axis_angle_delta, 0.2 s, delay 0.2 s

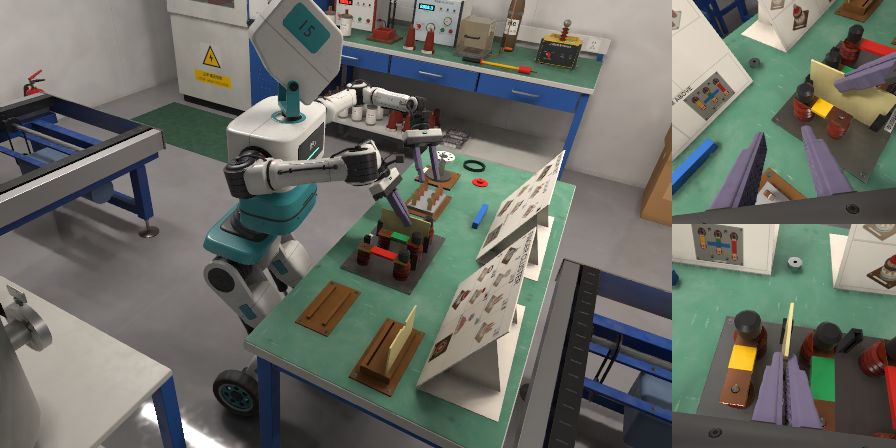R 453 71 77, 62 -10 -78, -16 -99 0, 4. L 478 247 153, 39 -57 -72, -82 -57 0, 43. Base. Camera 627 -1262 938, -25 79 -56, 94 33 6

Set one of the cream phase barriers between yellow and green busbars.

right position: 0.0 0.0 -0.1; gripper: 2.0
left position: 0.0 0.0 0.0
base: 0.0 0.0 0.0
